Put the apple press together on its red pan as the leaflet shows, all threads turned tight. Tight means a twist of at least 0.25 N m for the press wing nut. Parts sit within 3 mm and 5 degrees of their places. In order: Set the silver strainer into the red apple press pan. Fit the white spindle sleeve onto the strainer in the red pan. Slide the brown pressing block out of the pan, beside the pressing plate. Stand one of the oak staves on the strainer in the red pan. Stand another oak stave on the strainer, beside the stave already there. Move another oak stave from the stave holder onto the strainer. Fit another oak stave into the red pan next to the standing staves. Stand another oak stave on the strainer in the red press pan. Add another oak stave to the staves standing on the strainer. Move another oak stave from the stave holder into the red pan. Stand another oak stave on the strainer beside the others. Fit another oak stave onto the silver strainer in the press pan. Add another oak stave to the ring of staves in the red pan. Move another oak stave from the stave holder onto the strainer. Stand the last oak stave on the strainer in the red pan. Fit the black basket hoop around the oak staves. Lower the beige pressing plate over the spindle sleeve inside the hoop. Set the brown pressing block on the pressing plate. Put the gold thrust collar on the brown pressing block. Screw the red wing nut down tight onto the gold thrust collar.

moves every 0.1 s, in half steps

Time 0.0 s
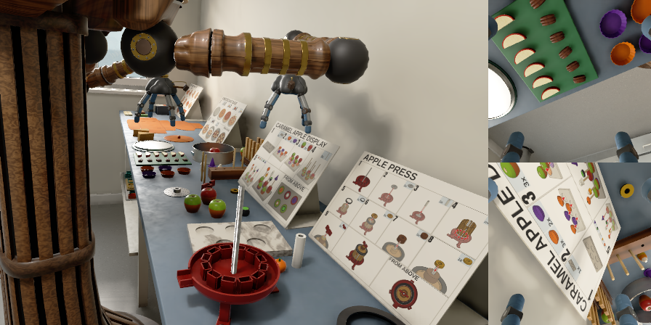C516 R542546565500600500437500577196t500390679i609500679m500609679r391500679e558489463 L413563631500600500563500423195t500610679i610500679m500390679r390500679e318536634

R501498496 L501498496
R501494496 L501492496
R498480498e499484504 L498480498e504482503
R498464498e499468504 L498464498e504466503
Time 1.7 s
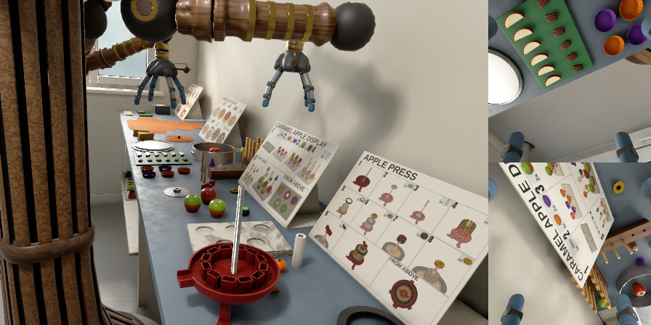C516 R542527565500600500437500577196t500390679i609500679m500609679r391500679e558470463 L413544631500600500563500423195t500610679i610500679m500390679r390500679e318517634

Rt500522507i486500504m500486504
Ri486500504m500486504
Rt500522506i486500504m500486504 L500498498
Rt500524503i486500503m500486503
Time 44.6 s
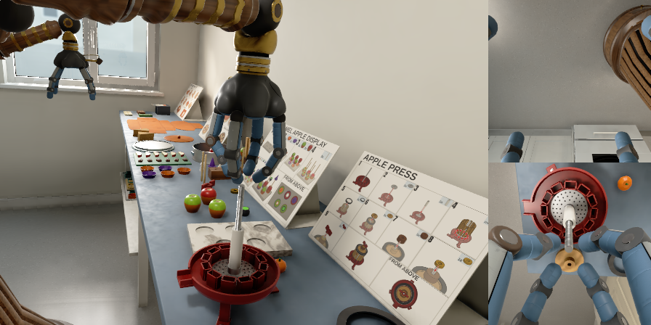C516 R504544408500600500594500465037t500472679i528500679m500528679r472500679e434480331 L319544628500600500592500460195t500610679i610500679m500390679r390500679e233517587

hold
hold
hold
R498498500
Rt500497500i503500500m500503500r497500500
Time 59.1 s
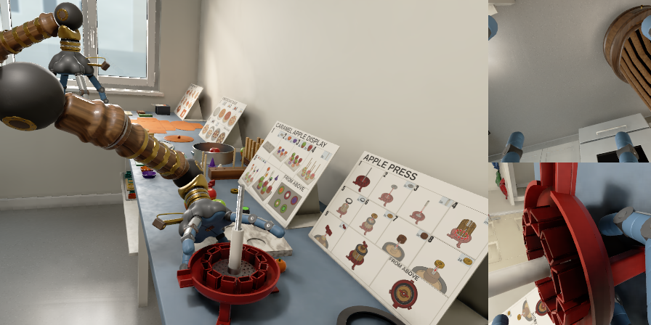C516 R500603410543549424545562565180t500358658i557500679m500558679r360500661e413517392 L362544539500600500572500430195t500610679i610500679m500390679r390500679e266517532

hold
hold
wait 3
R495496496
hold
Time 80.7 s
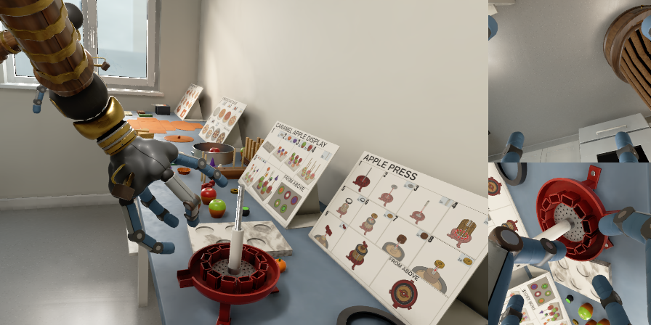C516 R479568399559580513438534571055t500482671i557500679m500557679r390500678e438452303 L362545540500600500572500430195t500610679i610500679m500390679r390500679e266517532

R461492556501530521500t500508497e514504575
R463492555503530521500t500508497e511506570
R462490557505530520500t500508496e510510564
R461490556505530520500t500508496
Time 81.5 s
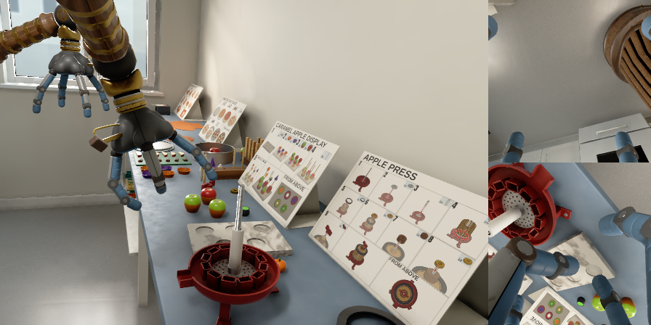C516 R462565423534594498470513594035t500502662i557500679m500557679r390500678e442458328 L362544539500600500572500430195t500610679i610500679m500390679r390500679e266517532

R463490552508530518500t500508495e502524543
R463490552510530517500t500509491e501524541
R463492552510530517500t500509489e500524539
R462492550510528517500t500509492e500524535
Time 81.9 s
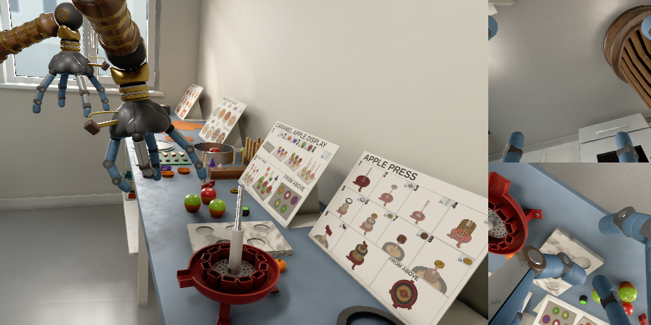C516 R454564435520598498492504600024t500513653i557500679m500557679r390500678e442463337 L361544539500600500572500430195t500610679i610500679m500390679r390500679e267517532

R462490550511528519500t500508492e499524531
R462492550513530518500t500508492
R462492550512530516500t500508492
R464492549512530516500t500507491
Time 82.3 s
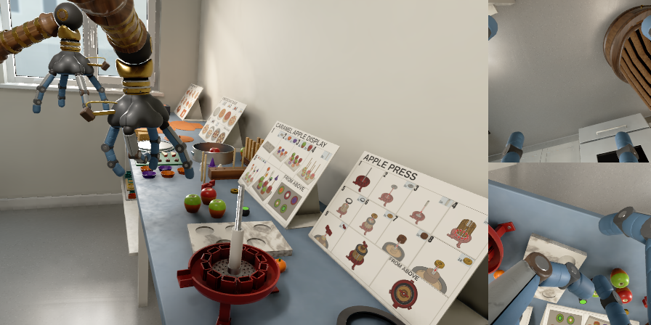C516 R445562447507600503515496599014t500524643i557500679m500557679r390500678e442468343 L361544539500600500572500430195t500610679i610500679m500390679r390500679e266517532

R464490549512530516500t500507491e497520523
R465492546514528515500t500507491e498520520
R470492539513522513500t500505492e498518513
R478494525508516509500e498514513
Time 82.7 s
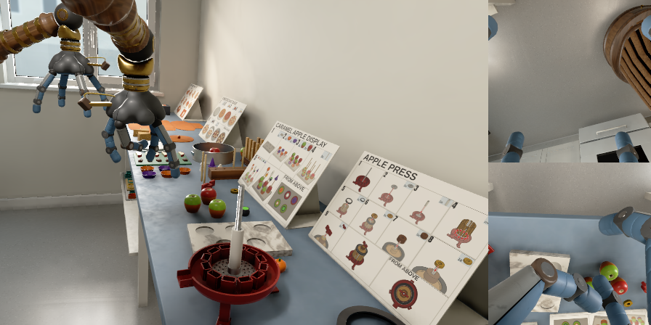C516 R438561458496599511536491593005t500532632i557500679m500557679r390500678e441472347 L361544540500600500572500430195t500610679i610500679m500390679r390500679e267517532

R488496512505508504500t500502496
Rt500501497
Rt500500499
hold
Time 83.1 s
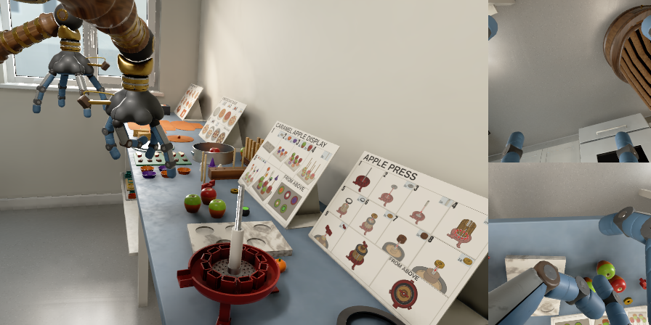C516 R436561459495599513539490591004t500534628i557500679m500557679r390500678e441473347 L362544539500600500572500430195t500610679i610500679m500390679r390500679e267517532

Rt500499499i496500500m500496500r499500499
Rt500500498i497500501m500497501r508500503
Ri497500501m500497501
Rt500501497i497500501m500497501r508500503
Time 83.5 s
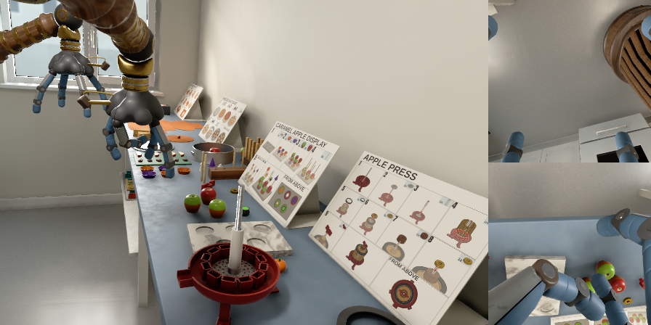C516 R436561459495599513539490591001t500533626i555500680m500554680r396500681e441473347 L361544539500600500572500430195t500610679i610500679m500390679r390500679e267517532

Rt500501497i497500501m500497501r508500502
Rt500501497i497500501m500497501r508500502
Rt500500497i497500501m500497501r508500502
Rt500500498i497500501m500497501r508500502
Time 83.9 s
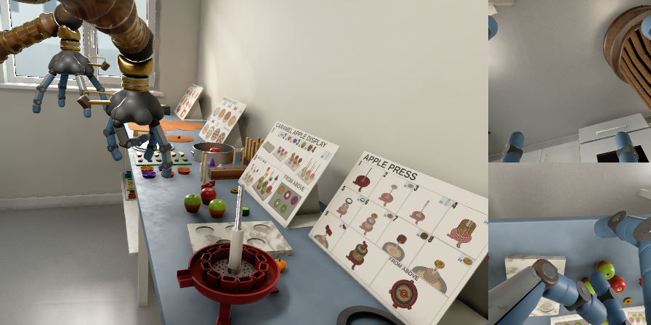C516 R436561459495599513539490591000t500534622i551500681m500551681r404500683e441473347 L362544539500600500572500430195t500610679i610500679m500390679r390500679e267517532

Ri497500501m500496501r508500502
Ri496500500m500495500r508500501
Ri495500500m500495499r508500501
Rt500500502i495500500m500494499r508500501
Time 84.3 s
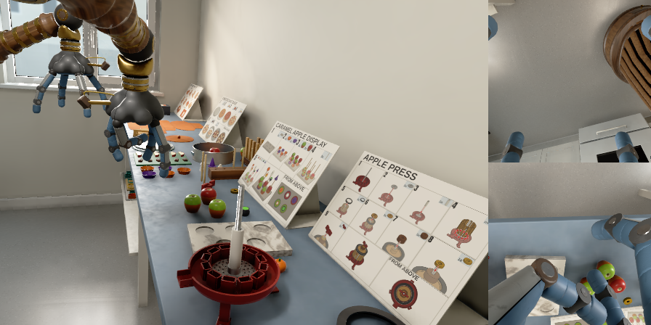C516 R436561459495599513539490591000t500534622i547500681m500546681r414500684e441473347 L361544539500600500572500430195t500610679i610500679m500390679r390500679e267517532

Ri495500500m500495500r508500501
Rt500500499i495500500m500495500r508500501
Rt500500499i494500500m500495500r508500501 B501502500
Ri494500499m500494499r508500501 B502505500
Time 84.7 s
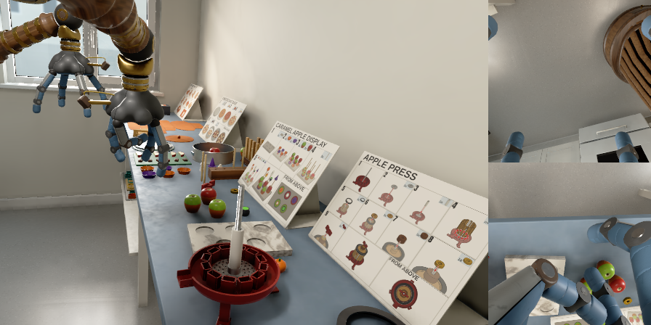C516 R437560460495599513539490591000t500534622i542500682m500541681r422500685e442473347 L362544540500600500572500430195t500610679i610500679m500390679r390500679e267517532

Ri494500498m500494498r508500500 B503510500
Rt500500501i493500498m500494498r508500500 B505514500
Rt500500502i494500499m500494499r508500500 B507518500
Ri495500499r508500500 B508522500
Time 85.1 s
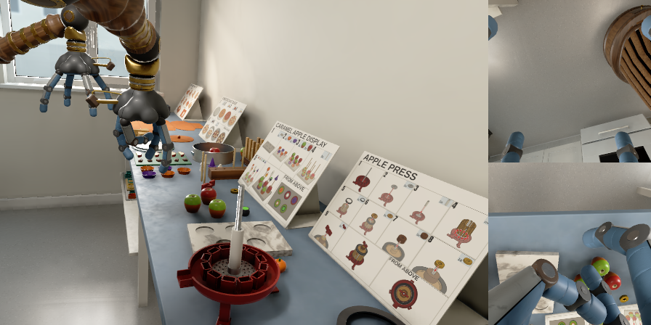C516 R439561467495599513539490591000t500534623i533500680m500533679r432500686e443473353 L364544547500600500572500430195t500610679i610500679m500390679r390500679e269517538

Rt500500499i496500500m500496500r508500500 B510526500
Ri497500499r508500499 B511529500
Rr508500499 B512532500
Rr508500499 B513536500
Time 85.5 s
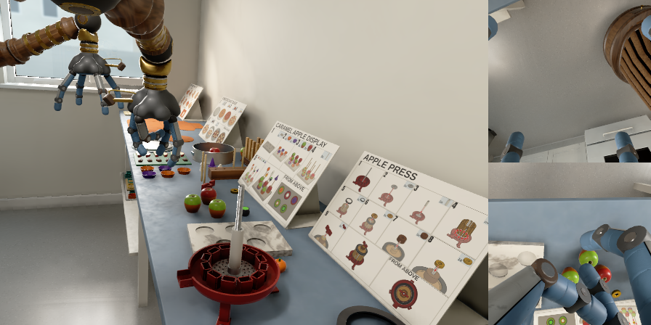C516 R444561480495599513539490591000t500534622i530500679m500530679r441500685e448473366 L369544560500600500572500430195t500610679i610500679m500390679r390500679e273517551

Rt500500501r508500499 B515539500
Rt500500502r508500499 B516541500
Rr508500498 B516544501
Rt500500498r508500498 B517547501
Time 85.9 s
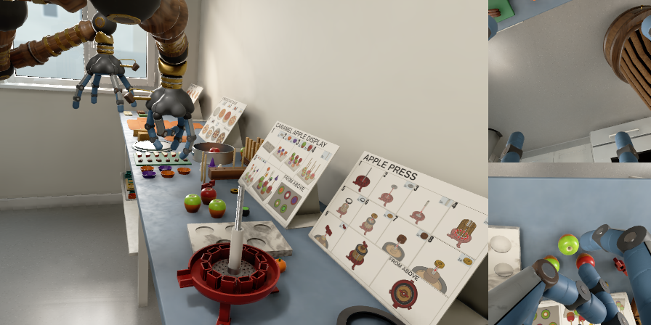C516 R450561499495599513539490591000t500534624i530500679m500530679r451500683e455473384 L375544579500600500572500430195t500610679i610500679m500390679r390500679e280517569

Rt500500498r508500498 B518549500
Rr508500498 B519551500
Rr508500498 B519552500
Rt500500501r508500497 B520553500
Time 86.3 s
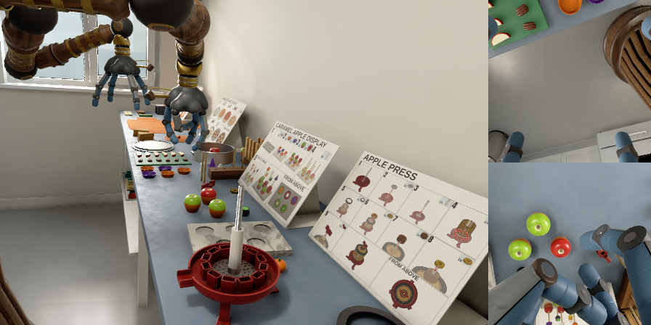C516 R458561522495599513539490591000t500534622i530500679m500530679r460500681e462473407 L383544602500600500572500430195t500610679i610500679m500390679r390500679e287517591

Rt500500502r508500497 B521554500
Rr508500497 B521556501
Rt500500499r508500497 B521556501
Rr507500497 B521556500
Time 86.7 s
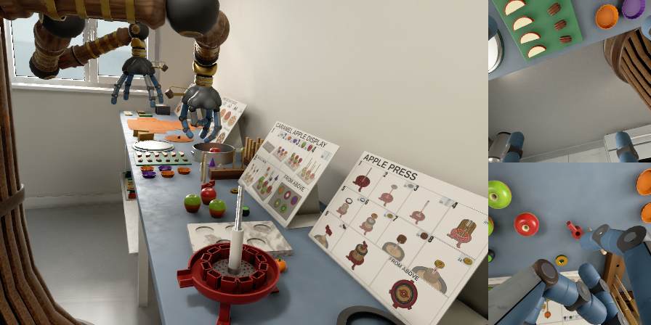C516 R467561547495599513539490592000t500535622i530500679m500530679r469500677e471473431 L392544627500600500572500431195t500610679i610500679m500390679r390500679e296517616

Rr507500497 B521556500
Rr507500497 B520555500
Rt500500501r507500496 B520554500
Rr507500496 B520553500
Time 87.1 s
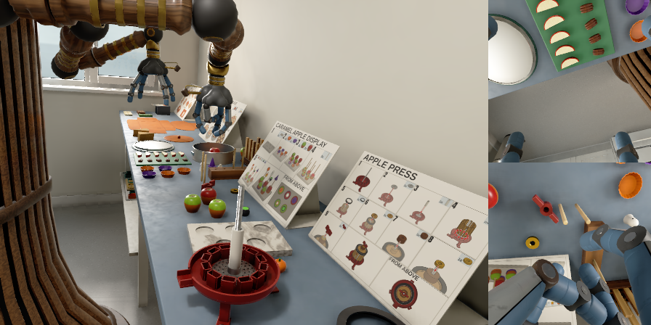C516 R475561568495599513539490592000t500534622i530500679m500530679r476500674e480473456 L399544648500600500572500431195t500610679i610500679m500390679r390500679e304517640

Rt500500499r507500496 B519552501
Rt500500499r507500496 B519551501
Rr507500496 B518549500
Rr507500496 B517546500
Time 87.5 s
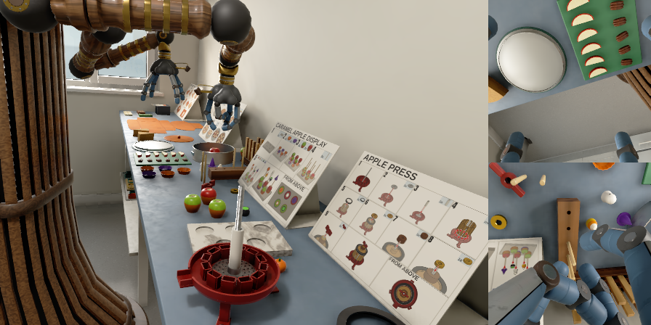C516 R483561594495599513539490592000t500534622i530500679m500530679r485500669e488473479 L408545673500600500572500431195t500610679i610500679m500390679r390500679e312517663

Rt500499499r506500496 B516544500
Rr506500496 B516541500
Rr505500497 B515538500
Rt500500498r505500498 B513535500
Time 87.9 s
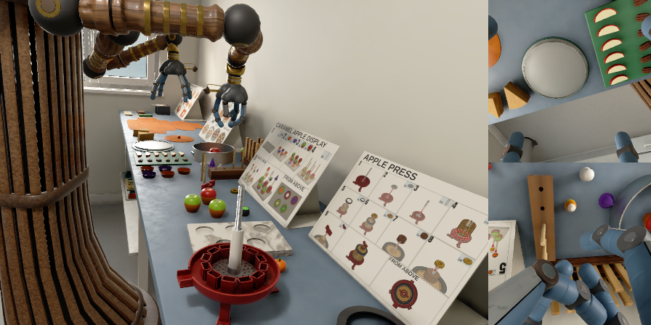C516 R490561612495599513539490592000t500533620i530500679m500530679r492500665e494473497 L414544691500600500572500431195t500610679i610500679m500390679r390500679e319517681

Rt500500499r504500498 B512532500
Rt500501500r504500498 B510529500
Rt500500502r505500498 B509525501
Rt500501502r505500497 B508521500
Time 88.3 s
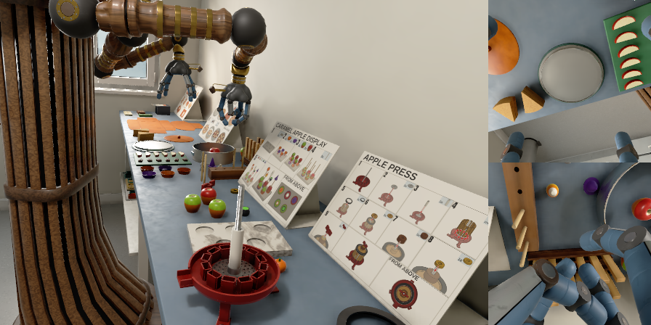C516 R494561624495599513539490592000t500534621i530500679m500530679r497500662e499473510 L418545704500600500572500431195t500610679i610500679m500390679r390500679e323517694

Rr505500497 B507517500
Rt500500498r505500497 B505514500
Rt500499499r505500497 B503510500
Rr504500497 B502505500
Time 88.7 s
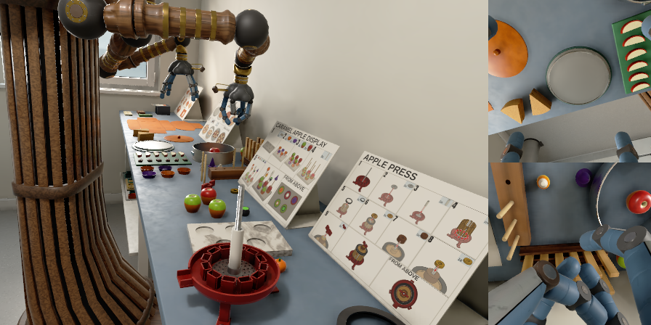C516 R496561629495599513539490592000t500534620i530500679m500530679r502500659e501473516 L420544709500600500572500431195t500610679i610500679m500390679r390500679e325517701

Rt500499499r504500497
Rt500500499r504500497
R498498497t500501500r504500497
Rt500501502r504500498
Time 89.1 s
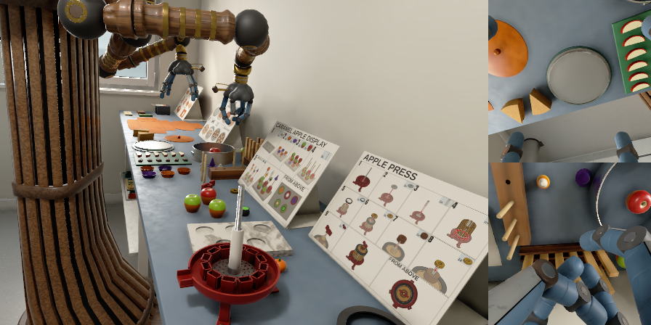C516 R496560629495599513539490592000t500534620i530500679m500530679r507500656e501473517 L420544709500600500572500431195t500610679i610500679m500390679r390500679e325517701

Rt500501502r504500497
Rr504500497
Rt500499499r504500497
Rt500499500r504500497
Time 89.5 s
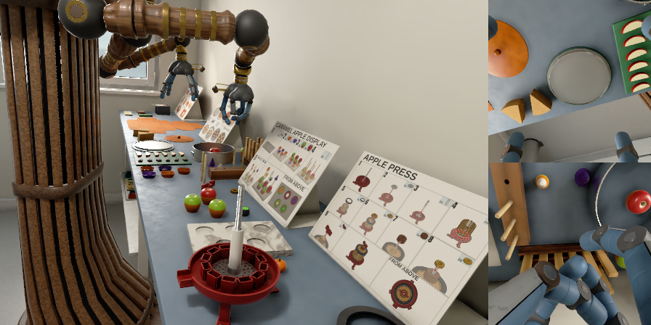C516 R496561629495599513539490592000t500534621i530500679m500530679r512500653e501473517 L420544709500600500572500431195t500610679i610500679m500390679r390500679e325517701

Rt500499499r504500497
Rt500500499r504500497
R505500497t500500499r504500497
R526506497r504500496
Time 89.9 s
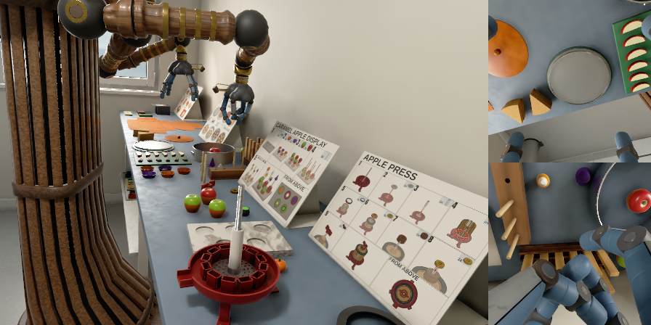C516 R497561629495599513539490592000t500534620i530500679m500530679r516500649e501473517 L420544709500600500572500431195t500610679i610500679m500390679r390500679e325517701

R552514493t500500501
R576522491t500500502r502500498e500520507
R593528489e498522508
R599528491t500500499e497528515
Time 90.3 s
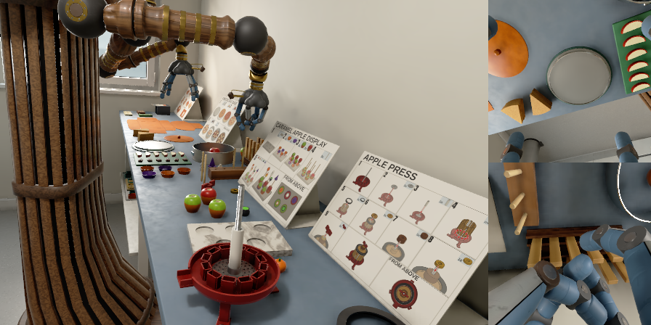C516 R515566628494599513539490592000t500534620i530500679m500530679r517500648e501477517 L420544709500600500572500431195t500610679i610500679m500390679r390500679e325517701

R592526490t500499499r501500499e496526516
R571520491501502497500e497522518
R545508494e496510514
R518506494e498508508
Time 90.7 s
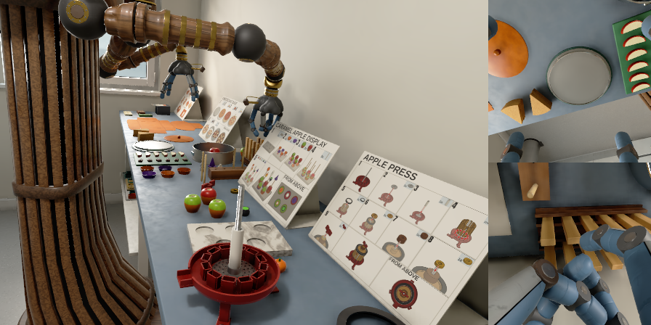C516 R528571627494599513539490591000t500533619i530500679m500530679r518500648e501482519 L420545709500600500572500431195t500610679i610500679m500390679r390500679e325518701

Rt500501501
Rt500501501
Rt500501502
R497498499500500500500
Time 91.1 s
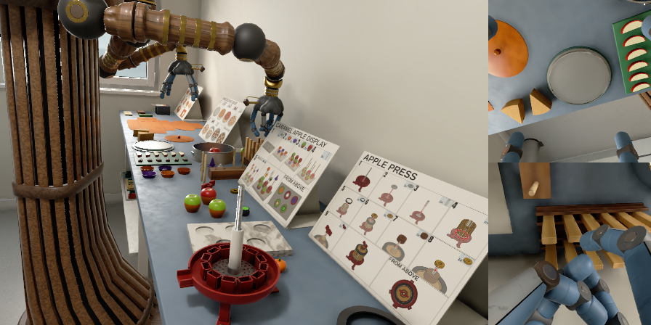C516 R529571626495599513539490591000t500535620i530500679m500530679r518500648e501482519 L420544709500600500572500431195t500610679i610500679m500390679r390500679e325517701

Rt500499500
R497508499t500499499
R499520498
R498536497
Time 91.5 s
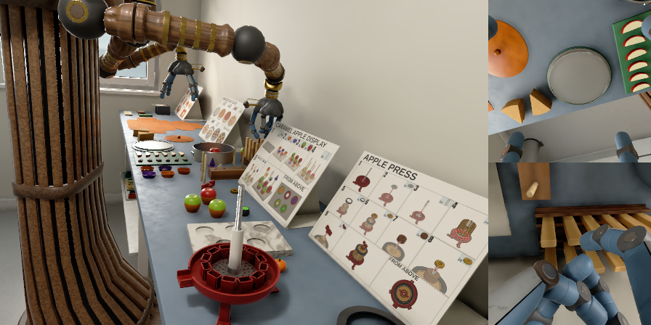C516 R529574627495599513539490591000t500534619i530500679m500530679r518500648e500483520 L420544709500600500572500431195t500610679i610500679m500390679r390500679e325517701

R498546497t500500501
R496546498t500500502e496524516
R497536499t500500502
R497526499t500500502
